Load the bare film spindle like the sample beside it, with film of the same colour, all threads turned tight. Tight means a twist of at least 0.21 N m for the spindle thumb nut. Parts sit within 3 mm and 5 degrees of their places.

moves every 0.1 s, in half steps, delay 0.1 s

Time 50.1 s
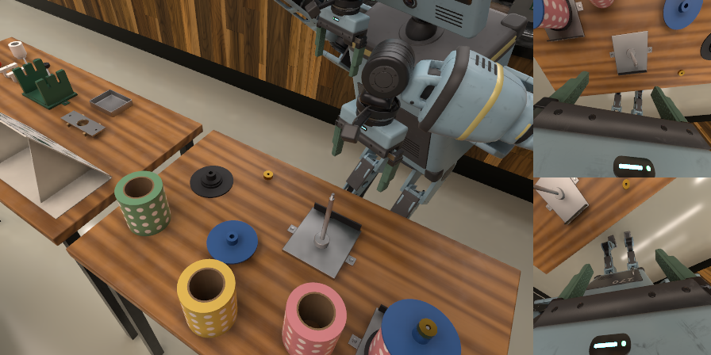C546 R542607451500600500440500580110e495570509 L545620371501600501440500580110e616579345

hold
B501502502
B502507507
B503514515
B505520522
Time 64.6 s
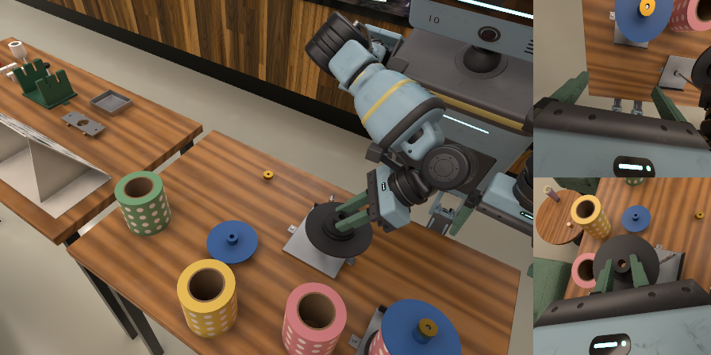C546 R535634351436576509514500599028e532576411 L590621326501600501422500562110e666579319

R503504557
R504504575
R506506583
R505506577
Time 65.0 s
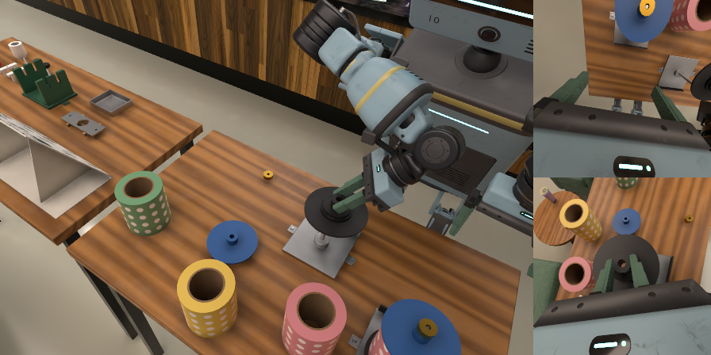C546 R536635364436576509514500599028e526573417 L590620326500600501422500562110e666579319

R505504563e479484536
R503504544e488488525
R503504526e491492516
R501508511
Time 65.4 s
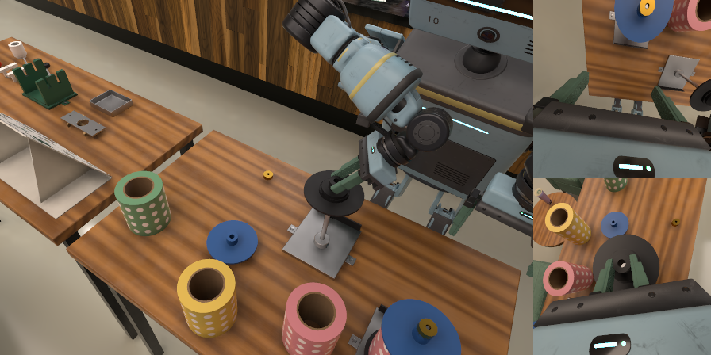C546 R536636377436576509514500599028e521570425 L590620326500600501422500562110e666580319

R499516503
R500524500
R500526500
R500524500
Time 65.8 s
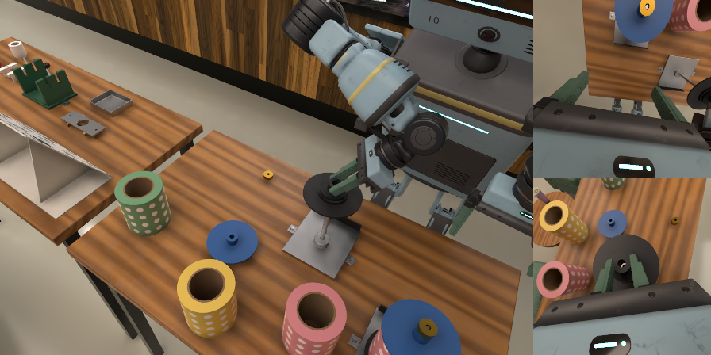C546 R536640378436576509514500599028e521571424 L590621326501600501422500562110e666580319

R500520500499500498500
R502512499
R500504500
hold
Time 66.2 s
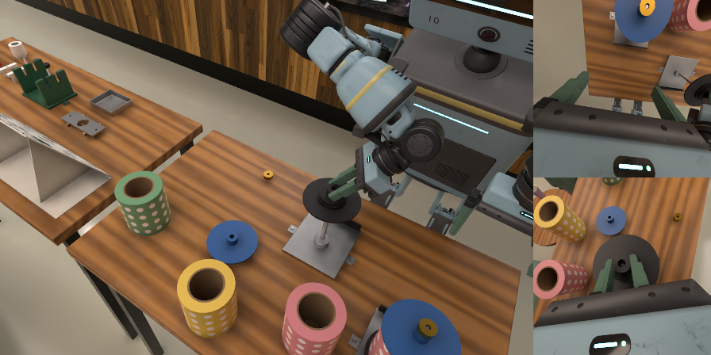C546 R536643377437577509514500599028e520573423 L590620326501600501422500562110e666580319

hold
R500510500
R500526500
R500550500
R500570500
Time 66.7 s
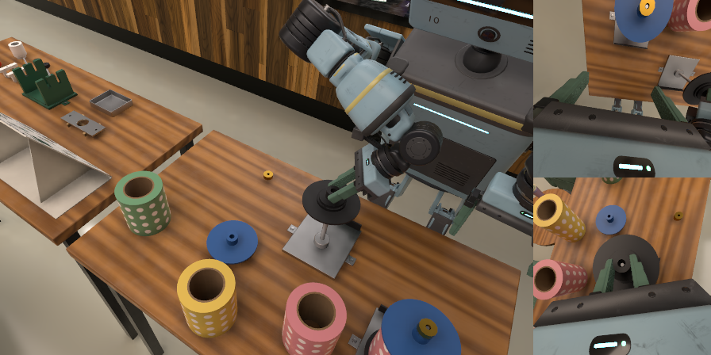C546 R536646378437577509514500599028e520574422 L590620326501600501422500562110e666580319

R500586500e503542467
R498594501e504546466
R498594501
R498588501
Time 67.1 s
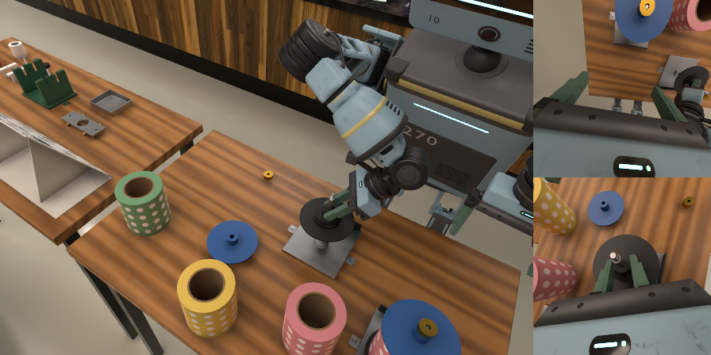C546 R536664377437577509514500599028e520583415 L590620326500600501422500562110e666579319

R498570501
R498548501
R498532501
R498522501
